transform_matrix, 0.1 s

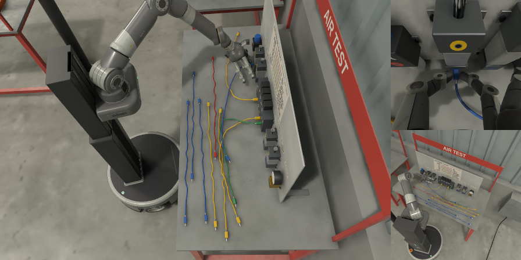R 797 184 66, 62 -18 -76, -28 -96 0, 14, tips 0 -19 174, 30 125 157, 0 18 178, -30 127 155. Base. Camera 342 -923 1368, 3 50 -87, 97 -21 -8
matrix: 0.728 -0.283 0.625 0.797 -0.215 -0.959 -0.184 0.184 0.651 0.000 -0.759 0.066; gripper: 0.014; thumb: 0.000 -0.019 0.174; index: 0.030 0.125 0.157; middle: 0.000 0.018 0.178; ring: -0.030 0.127 0.155
base: 0.000 0.000 0.000

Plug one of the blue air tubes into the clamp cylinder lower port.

matrix: 0.722 -0.308 0.620 0.784 -0.234 -0.951 -0.200 0.183 0.651 0.000 -0.759 0.082; gripper: 0.012; thumb: 0.000 -0.018 0.174; index: 0.030 0.126 0.157; middle: 0.000 0.017 0.177
